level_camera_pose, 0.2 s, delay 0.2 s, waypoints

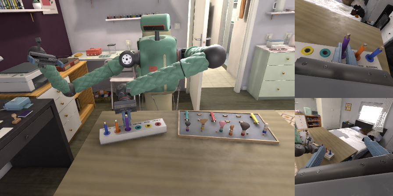R -481 203 806, 66 7 -74, -68 -37 -64, 110. L -123 475 682, 14 36 -92, -99 0 -15, 12. Base. Camera 555, -2 46 89, 100 5 0
R380551451566507426432463436110 L469619421514536408401500485012 B500500500

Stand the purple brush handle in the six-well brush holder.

L469624421514537408401500485000
